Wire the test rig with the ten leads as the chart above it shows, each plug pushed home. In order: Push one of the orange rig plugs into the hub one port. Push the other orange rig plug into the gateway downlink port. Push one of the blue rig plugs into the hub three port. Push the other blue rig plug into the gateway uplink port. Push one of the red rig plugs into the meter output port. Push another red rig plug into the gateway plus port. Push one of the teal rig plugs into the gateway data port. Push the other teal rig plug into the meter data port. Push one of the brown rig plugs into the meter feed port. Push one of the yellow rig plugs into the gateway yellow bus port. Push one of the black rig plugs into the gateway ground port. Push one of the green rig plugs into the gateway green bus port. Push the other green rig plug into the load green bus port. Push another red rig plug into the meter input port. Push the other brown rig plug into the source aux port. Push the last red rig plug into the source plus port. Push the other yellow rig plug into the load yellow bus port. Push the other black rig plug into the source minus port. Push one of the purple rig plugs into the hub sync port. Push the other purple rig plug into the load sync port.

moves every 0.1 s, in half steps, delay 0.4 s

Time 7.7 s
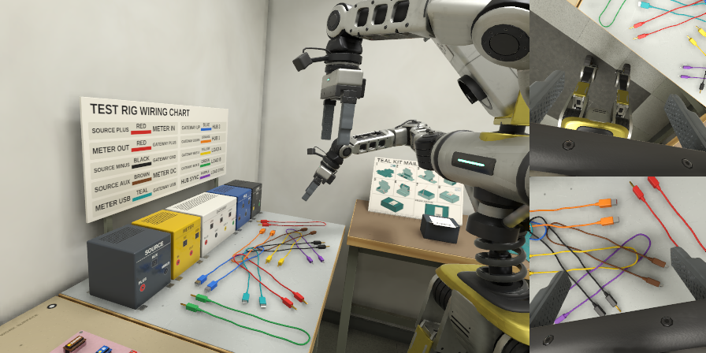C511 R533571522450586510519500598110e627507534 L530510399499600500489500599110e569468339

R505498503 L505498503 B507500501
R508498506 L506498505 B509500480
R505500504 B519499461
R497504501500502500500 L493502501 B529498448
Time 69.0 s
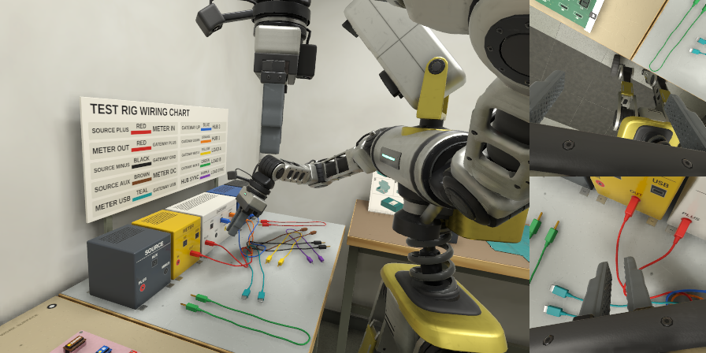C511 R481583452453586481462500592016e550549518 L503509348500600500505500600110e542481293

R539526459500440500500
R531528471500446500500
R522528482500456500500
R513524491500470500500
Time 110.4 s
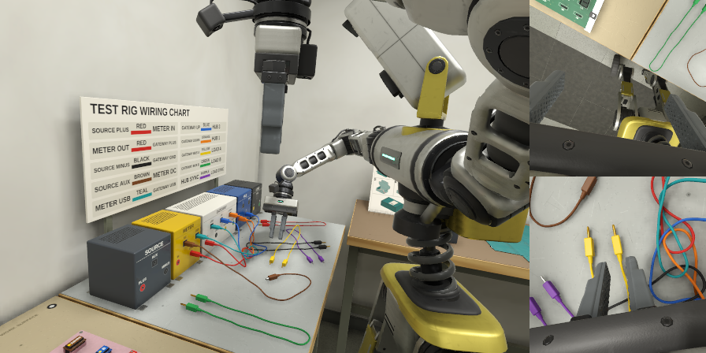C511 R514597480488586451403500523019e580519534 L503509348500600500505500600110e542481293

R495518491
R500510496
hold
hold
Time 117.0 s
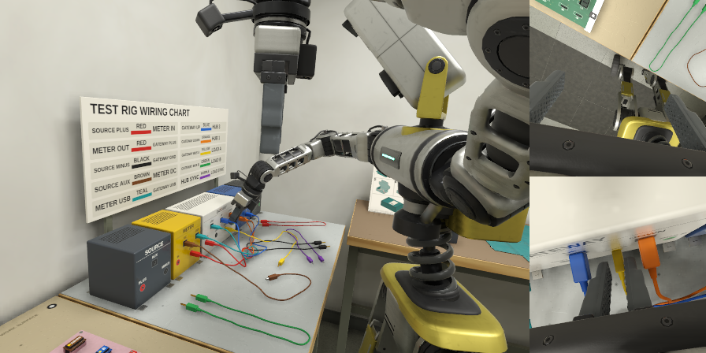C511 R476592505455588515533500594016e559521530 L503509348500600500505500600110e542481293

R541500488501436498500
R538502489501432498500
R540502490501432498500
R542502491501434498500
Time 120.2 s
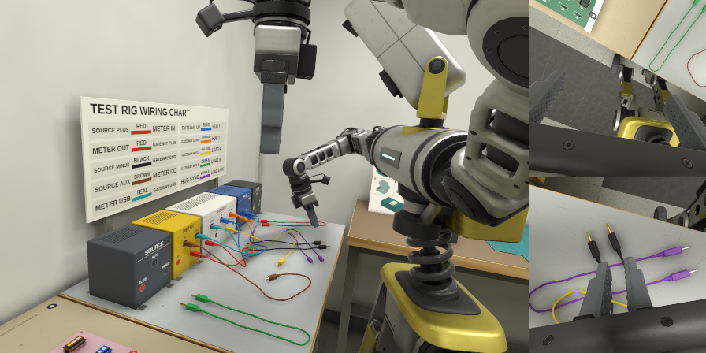C511 R549590499541591509521500402016e583518534 L503509348500600500505500600110e542481293

hold
hold
hold
R509520504500502500503
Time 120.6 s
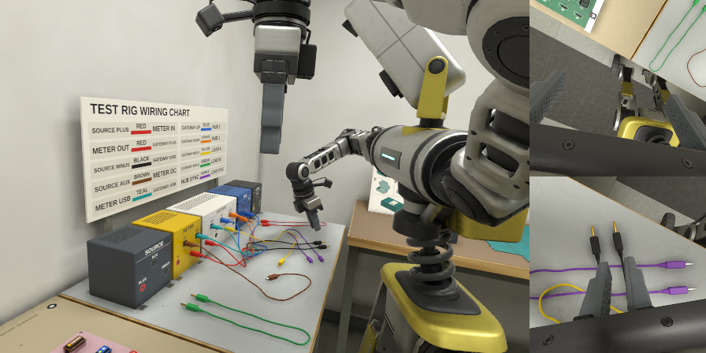C511 R550592500538591515536500407016e581518534 L503509348500600500505500600110e542481293

R518542508
R524554509499502502500
R524558509499504502500
R523552508
R517542506500500500500
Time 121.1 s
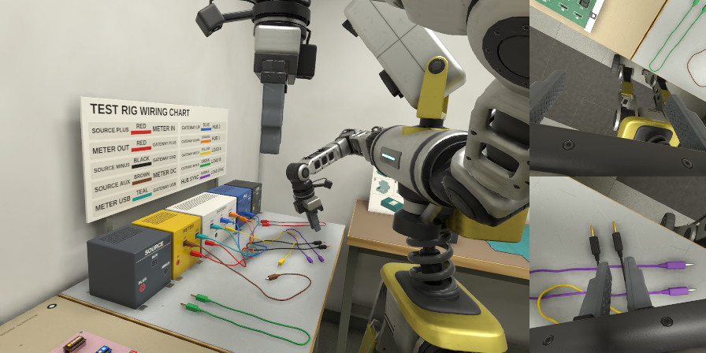C511 R550594500538591515536500407019e582519534 L503509348500600500505500600110e542481293

R513530506
R507520503
R504510500
hold
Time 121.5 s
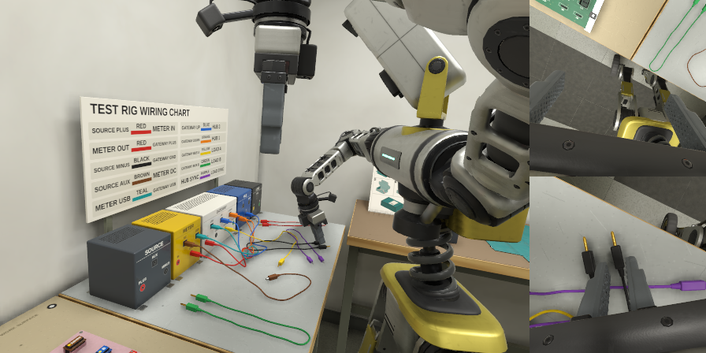C511 R556606502538591514534500406019e582519534 L503509348500600500505500600110e542481293

hold
R500500500500500500481
hold
hold
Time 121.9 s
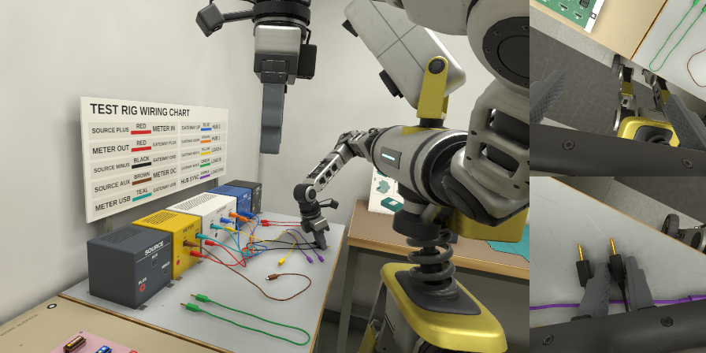C511 R558611502538591514534500406019e582520534 L503509348500600500505500600110e542481293

hold
R500486500
R500462500
R500436500
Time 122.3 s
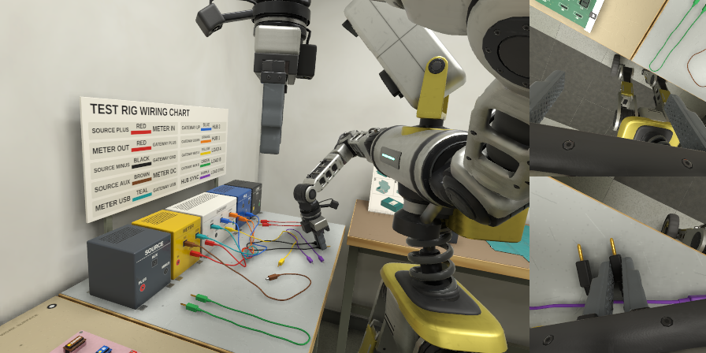C511 R558611502538591514534500406011e582520534 L503509348500600500505500600110e542481293

R500416500
R491414496500506500500
R476426489500518500500
R468450483501534498500
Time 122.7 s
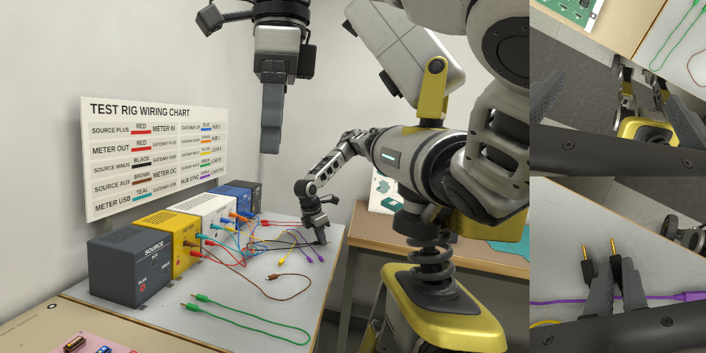C511 R558605502538591514534500406011e584519534 L503509348500600500505500600110e542481293

R467478480499552497500
R469496481498564499500
R469502481500570500500
R469502481500570500500
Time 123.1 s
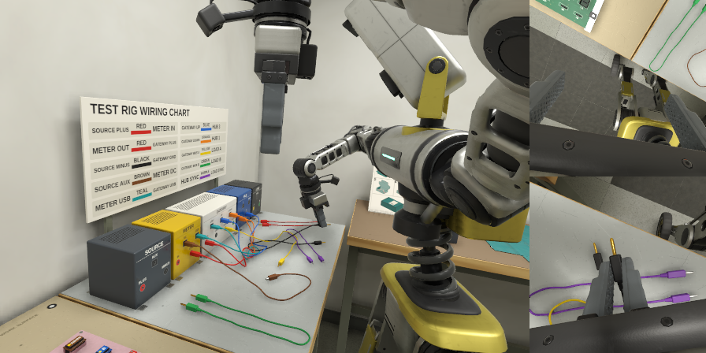C511 R554588501539592511526500403011e590515534 L504509348500600500505500600110e542481293

R469502481500568500500
R469500481499568502500
R467500480499568502500
R466500482500568500500
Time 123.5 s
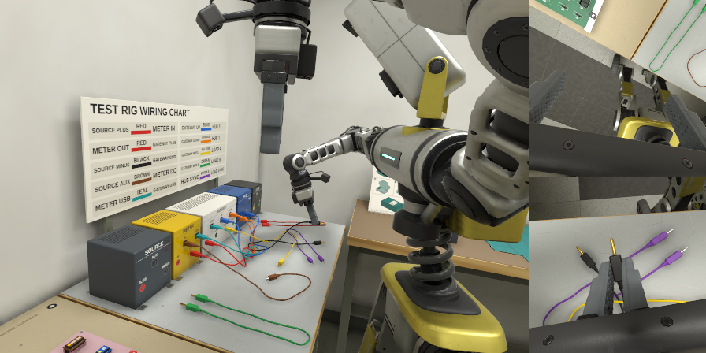C511 R548587497540591491478500403011e587516534 L503509348500600500505500600110e542481293

R466502484500568500500
R466502484500568500500
R465500486500568500500
R465500486500568500500e516502499 Le500500500
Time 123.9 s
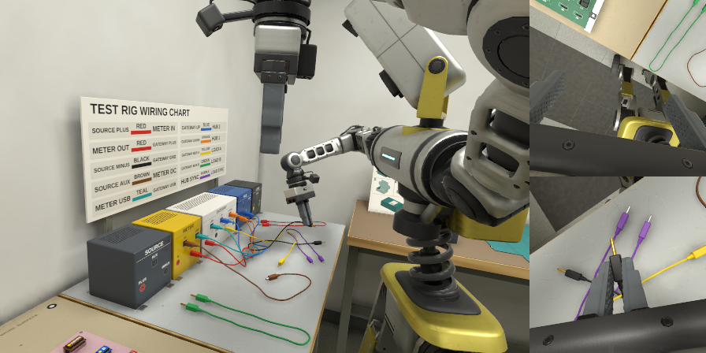C511 R541587492530591472432499426011e588515534 L503509348500600500505500600110e542481293

R465500486500568500500
R462500487500568500500
R466502488500568500500
R465500490500570500500
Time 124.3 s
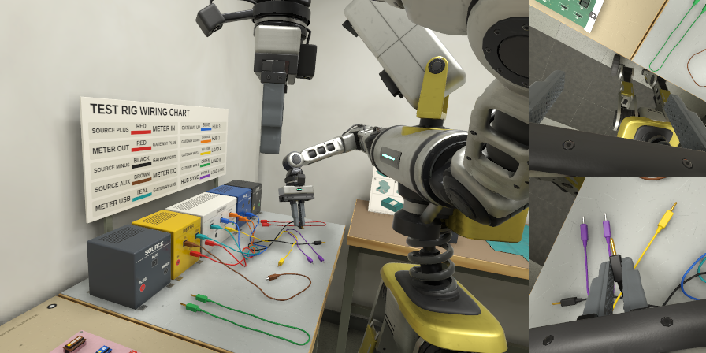C511 R533587489512591461405500470011e590514534 L503509348500600500505500600110e542481293

R465500490500570500500
R465500490500568500500
R464500492500568500500
R466500493500570500500
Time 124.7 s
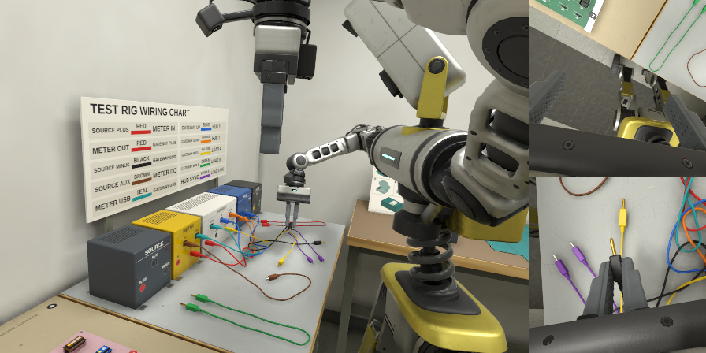C511 R525588486491591460402500521011e593514534 L503509348500600500505500600110e542481293

R468502494500570500500
R468502494498570499500
R468500494498570499500
R467500496500570500500
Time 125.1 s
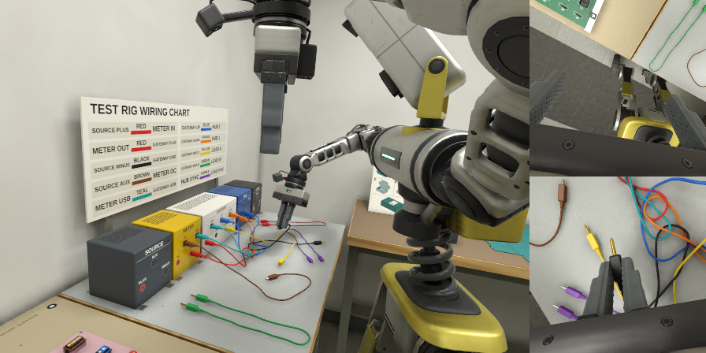C511 R517588484473591470425500566011e592514534 L503509348500600500505500600110e542481293

R469502496500570500500
R470502497500570500500
R470504497500570500500e425522491
R459508498500558500500
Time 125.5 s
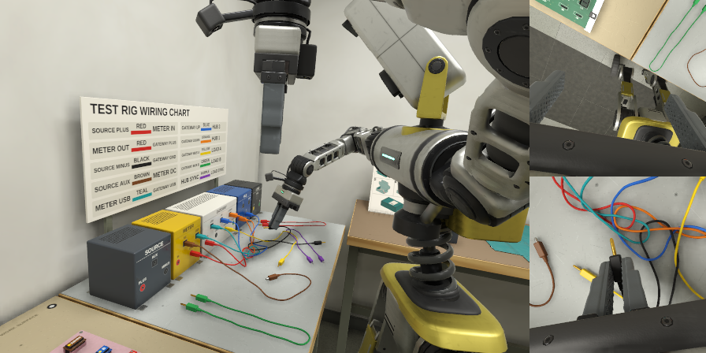C511 R510588483461591487468500595011e586516534 L503509348500600500505500600110e542481293

R436514499500540500500
R420526502500522500500
R411536511500510500500
R414538519
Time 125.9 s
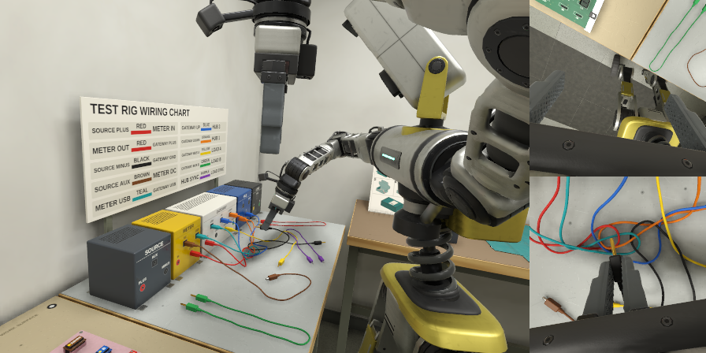C511 R503589482460591508518500598011e571522533 L503509348500600500505500600110e542481293

R425536523
R444530520
R462522515
R478512510
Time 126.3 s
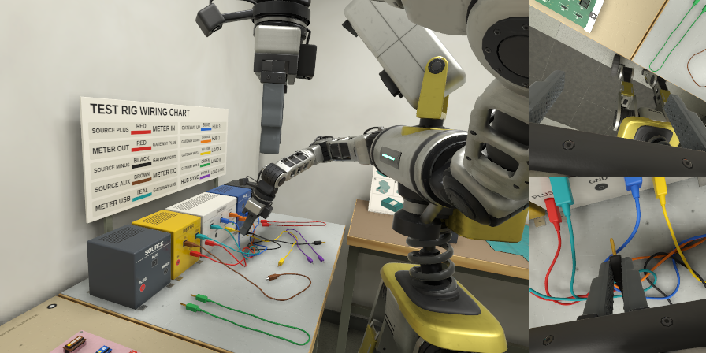C511 R486595484462591514533499594011e555527528 L503509348500600500505500600110e542481293

hold
R497502501
hold
hold
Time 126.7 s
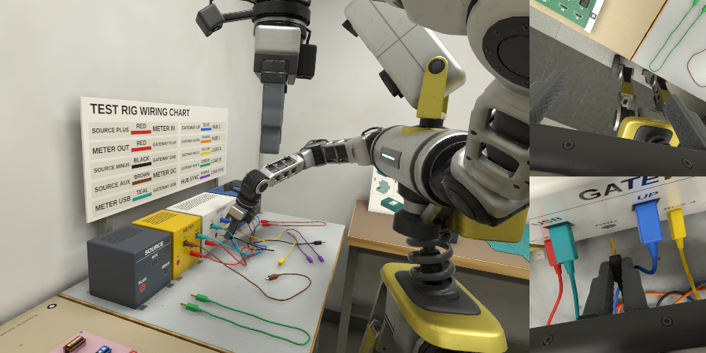C511 R475601487462591514533499594011e549530524 L503509348500600500505500600110e542481293

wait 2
R496500503498500499500
R492500503
R490500502
R493500501
R495500502
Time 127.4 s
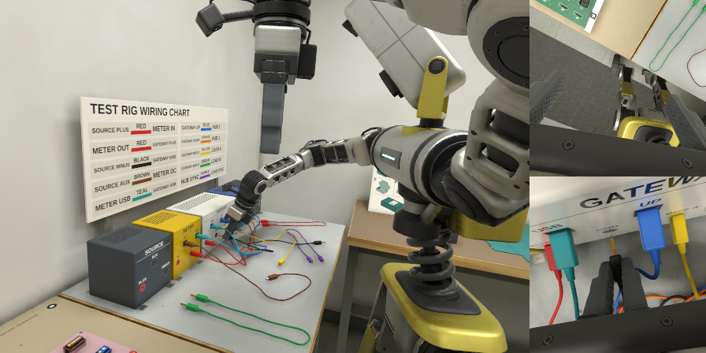C511 R474601488462591514533500594011e548531524 L503509348500600500505500600110e542481293

R495500502
R493500501
R493500501
R495500502e497492501
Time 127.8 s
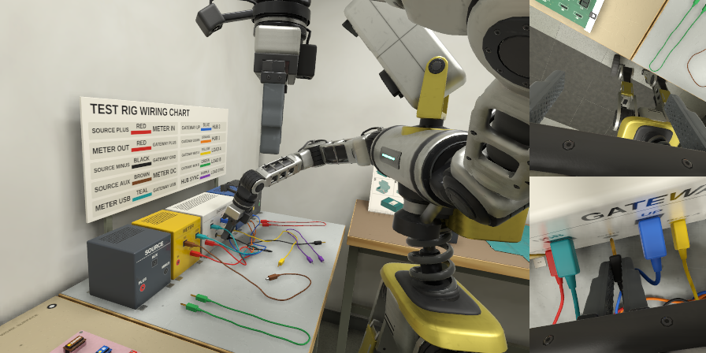C511 R472601488462592513533500594011e548531524 L503509348500600500505500600110e542481293

R495500502
R492500503
hold
hold
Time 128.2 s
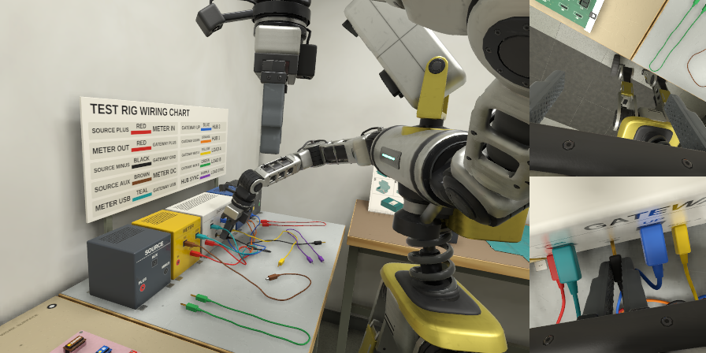C511 R471601488462592513533500594011e547531523 L503509348500600500505500600110e542481293

hold
R479500508
R465500513501500503500
R468500512
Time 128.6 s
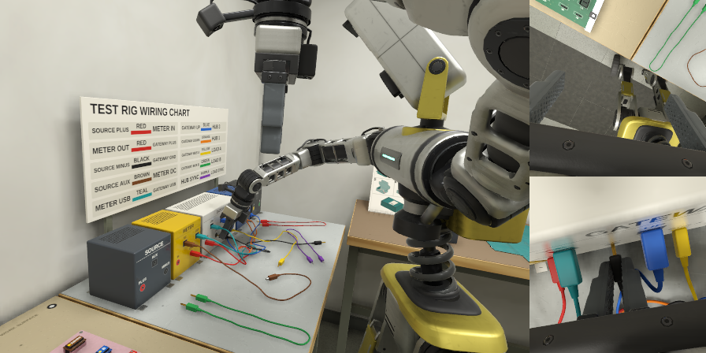C511 R471601489463592513533500594011e546530523 L504509348500600500505500600110e542481293

R473500510
R473500510500500504500
R476500509
R489500506
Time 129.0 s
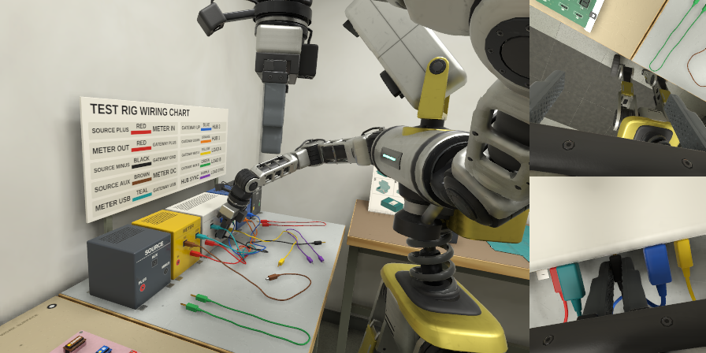C511 R468601490463592513533500595011e545530522 L504509348500600500505500600110e542481293

R499500502
R500500500
R500498500
R500498500
